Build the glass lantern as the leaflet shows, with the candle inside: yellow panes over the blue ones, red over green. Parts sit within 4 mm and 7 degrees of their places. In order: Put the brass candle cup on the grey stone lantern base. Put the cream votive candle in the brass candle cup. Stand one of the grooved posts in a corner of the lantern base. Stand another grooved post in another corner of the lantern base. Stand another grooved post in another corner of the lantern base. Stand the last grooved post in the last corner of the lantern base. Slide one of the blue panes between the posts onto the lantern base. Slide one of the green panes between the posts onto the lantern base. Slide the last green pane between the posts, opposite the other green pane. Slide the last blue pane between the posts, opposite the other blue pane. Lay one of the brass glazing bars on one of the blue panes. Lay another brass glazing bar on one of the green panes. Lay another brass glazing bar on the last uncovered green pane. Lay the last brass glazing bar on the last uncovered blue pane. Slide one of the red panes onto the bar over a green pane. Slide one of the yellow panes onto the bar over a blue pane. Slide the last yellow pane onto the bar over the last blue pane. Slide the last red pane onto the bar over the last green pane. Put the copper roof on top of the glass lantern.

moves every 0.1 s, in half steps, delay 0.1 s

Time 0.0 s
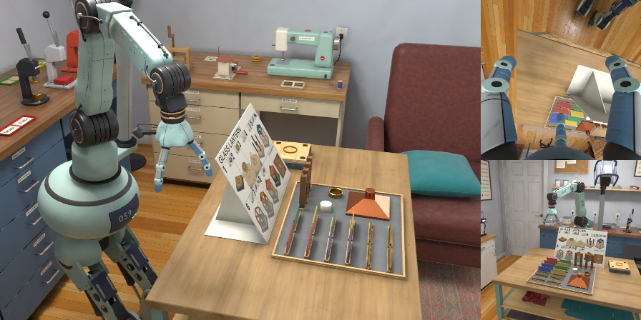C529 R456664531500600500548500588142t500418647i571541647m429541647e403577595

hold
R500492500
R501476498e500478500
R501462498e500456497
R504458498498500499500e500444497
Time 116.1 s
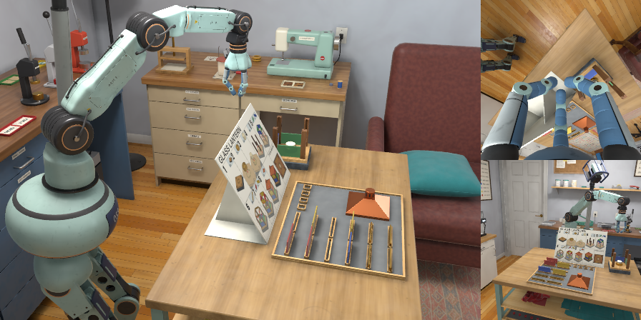C529 R493665678500600500600500500014t500485647i513507646m487508647e427597622

B484463533
B483462534
B483461535
B483461534
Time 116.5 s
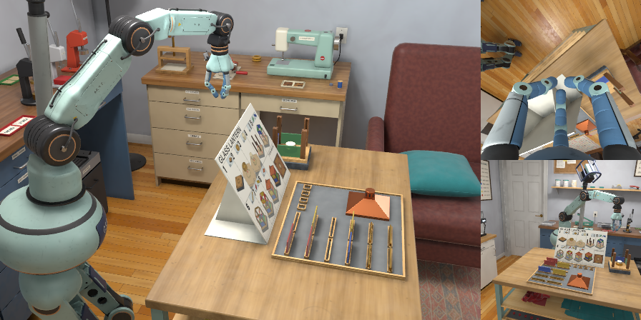C529 R477665672500600500599500510014t500485647i513507646m487508647e417597611

B483460534
B483460535
B483459536
B482459537
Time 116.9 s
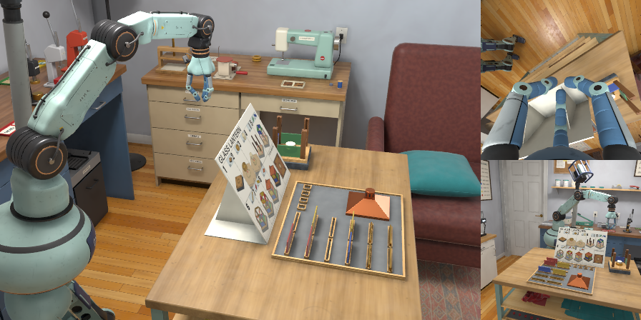C529 R461665665500600500598500521014t500485647i513507646m487508647e408597597

B482458537
B482458537
B482459536
B482458537
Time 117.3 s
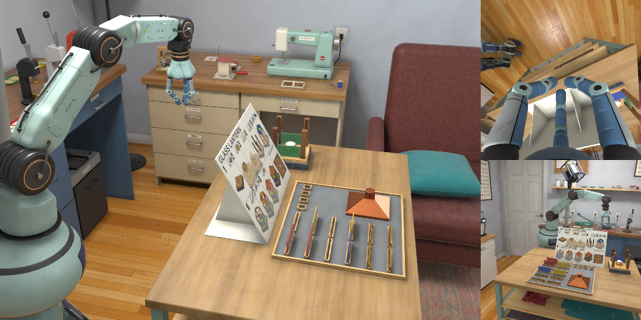C529 R445665655500600500595500532014t500485647i513507646m487508647e399597582

B482459536
B482458537
B482459536
B482459536
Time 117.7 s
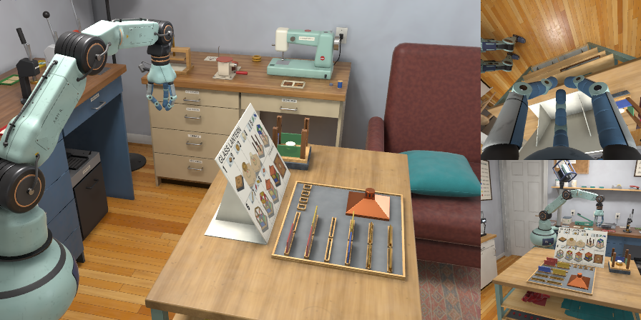C529 R431665644500600500591500542014t500485647i513507646m487508647e393597566

B482458537
B483459536
B483460535
B483461534
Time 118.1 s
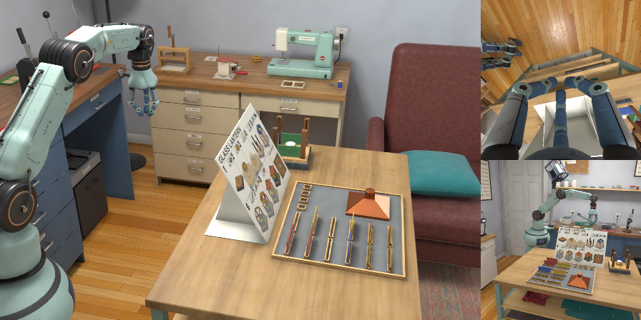C529 R418665631500600500586500552014t500485647i513507646m487508647e389597550

B483461534
B483461534
B483462534
B484463533
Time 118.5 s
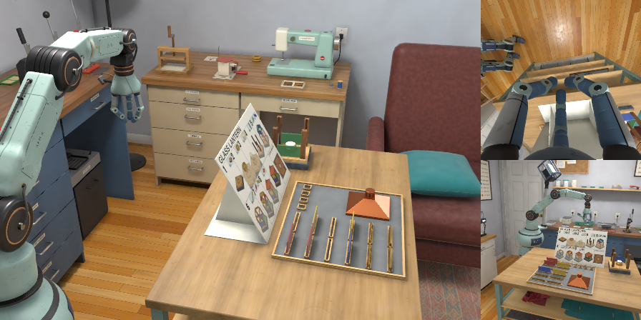C529 R407665618500600500580500560014t500485647i513507646m487508647e387597534

B485465531
B485465530
B485466530
B485467530
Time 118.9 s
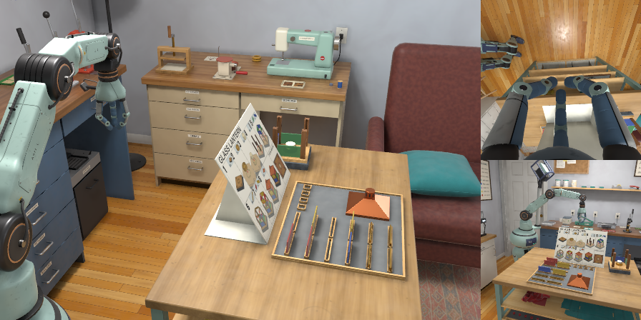C529 R398665605500600500574500567014t500485647i513507646m487508647e386597520

B486468529
B487469527
B487470526
B487472525
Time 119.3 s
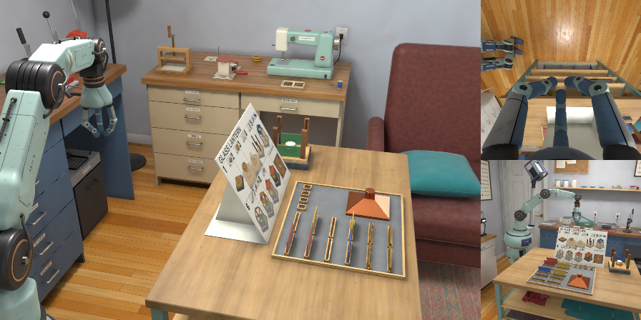C529 R391665593500600500568500573014t500485647i513507646m487508647e386597507

B488473524
B489474522
B489476521
B490478520
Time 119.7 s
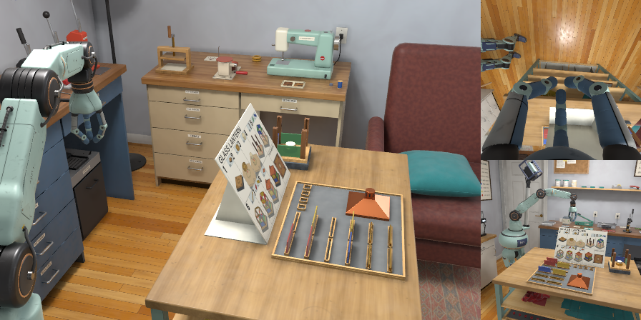C529 R387665583500600500563500578014t500485647i513507646m487508647e387597496

B491480518
B491481517
B492482516
B493483515
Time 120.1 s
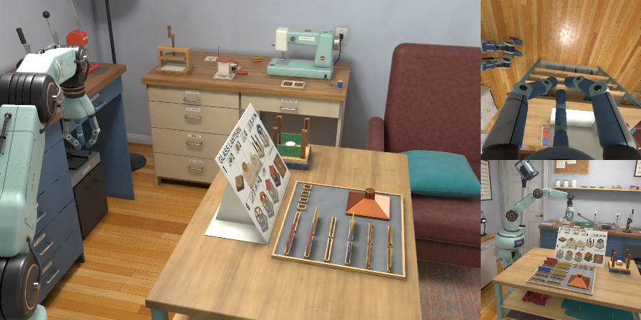C529 R383665575500600500559500581014t500485647i513507646m487508647e389597488

B493485513
B493487512
B495489510
B496490509
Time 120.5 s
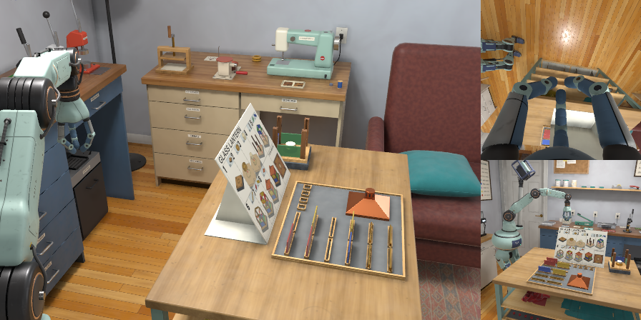C529 R381665569500600500556500583014t500485647i513507646m487508647e390597483

B496492507
B497494505
B498495504
B499497503
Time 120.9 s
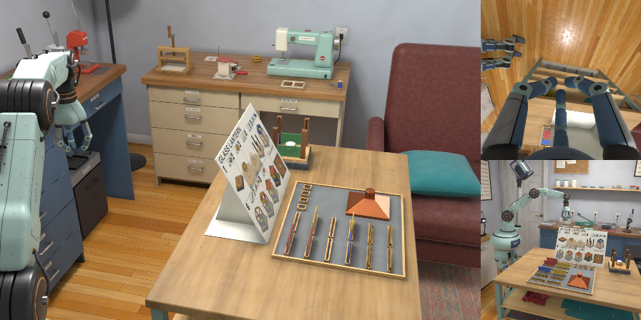C529 R380665566500600500554500584014t500485647i513507646m487508647e391597480

hold
B500499500
B500497501
B500495501
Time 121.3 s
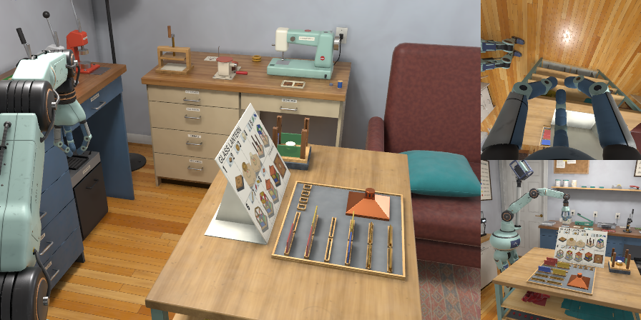C529 R380665566500600500554500584014t500485647i513507646m487508647e391597480

B501492502
B501490502
B501488503
B501485503
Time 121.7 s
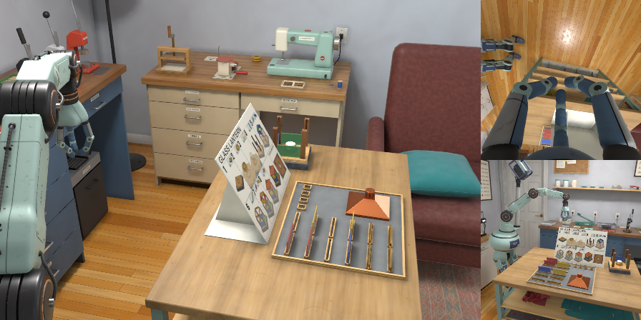C529 R383665564500600500553500585014t500485647i513507646m487508647e394597478

B502483504
B502481504
B502480504
B503477505
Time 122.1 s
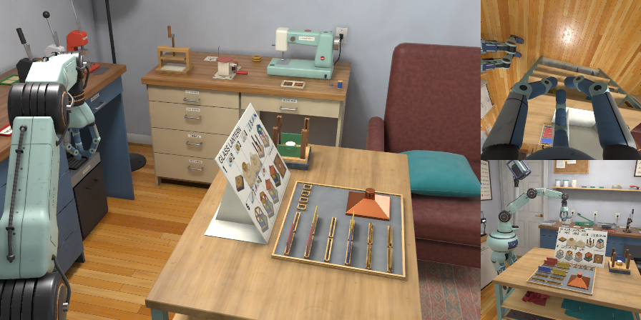C529 R389665561500600500552500585014t500485647i513507646m487508647e401597475

B503476505
B503474506
B503472506
B503470506
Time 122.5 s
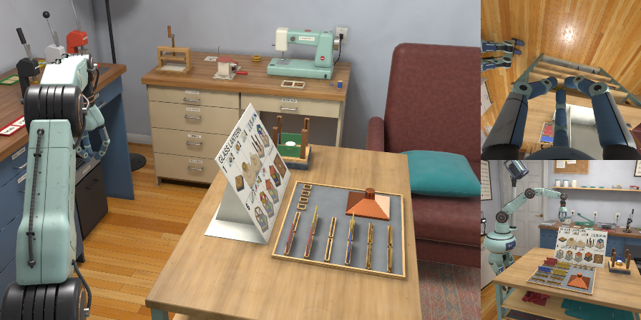C529 R397665557500600500551500586014t500485647i513507646m487508647e410597471

B503468506
B503467507
B504466508
B504465508
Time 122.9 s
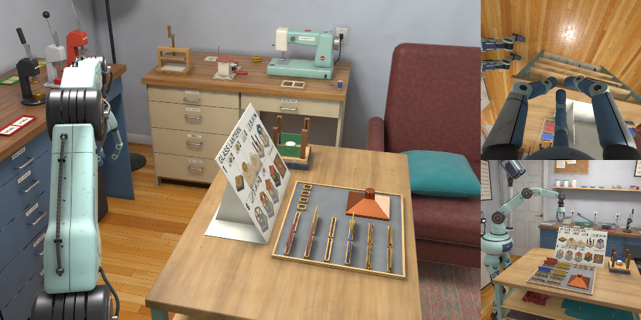C529 R407665551500600500549500587014t500485647i513507646m487508647e422597466

B504464508
B504463508
B504462508
B504462508
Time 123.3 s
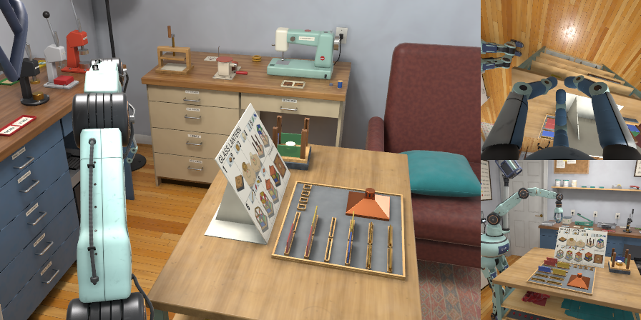C529 R419665545500600500547500588014t500485647i513507646m487508647e436597460

B505461508
B505460509
B504460509
B504460509
